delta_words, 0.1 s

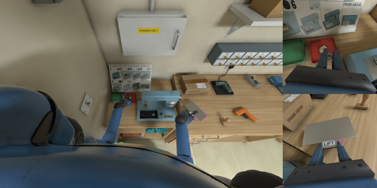R 413 822 314, 64 65 41, 54 0 -84, 44. L -114 860 492, 27 67 69, 93 0 -36, 19. Base. Head 15 57. Camera 1744, 0 84 54, 100 0 0

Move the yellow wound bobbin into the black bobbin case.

R up 1 tipaway 0 close 10 L right 15 up 12 near 44 cw 6 close 19 B500500500 E500500
